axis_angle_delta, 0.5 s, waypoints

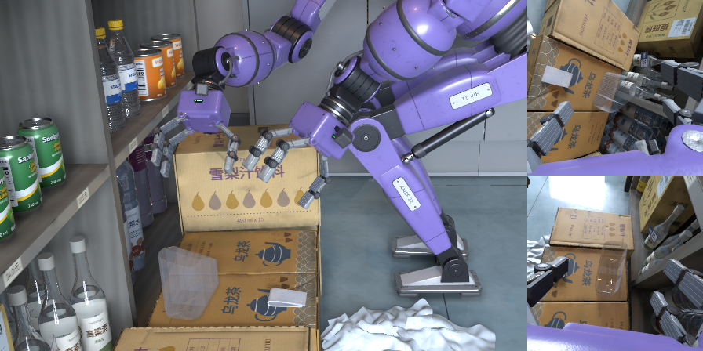R 520 430 453, 7 72 -69, 100 -10 0, 128. L 342 513 445, 58 36 -73, 54 51 67, 128. Camera 197 1631 916, 14 -92 -36, -99 -13 -6

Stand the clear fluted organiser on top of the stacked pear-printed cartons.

right position: 0.1 0.5 -9.2; gripper: 12.8
left position: 0.1 0.0 -8.6; rotation: -0.33 -0.91 0.25 0.2
